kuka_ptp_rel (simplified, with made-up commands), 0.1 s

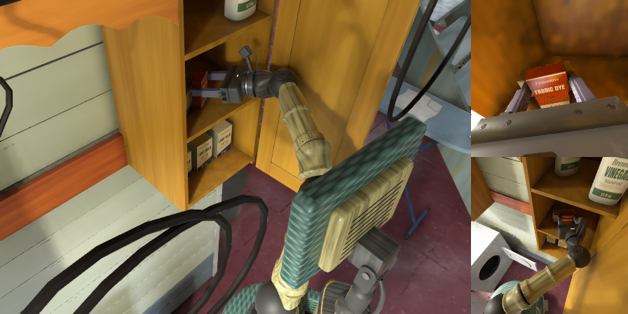R joints -36 -9 -95 81 62 65 -75, 393 -328 1723, 97 3 -22, 3 -100 0, 66. Torso joints 901. Camera 93 529 2366, 15 -69 -71, -96 -28 6

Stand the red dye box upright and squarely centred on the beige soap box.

PTP_REL {A1 0.12, A2 0.05, A3 0.07, A4 0.03, A5 0.06, A6 0.03, A7 -0.01}
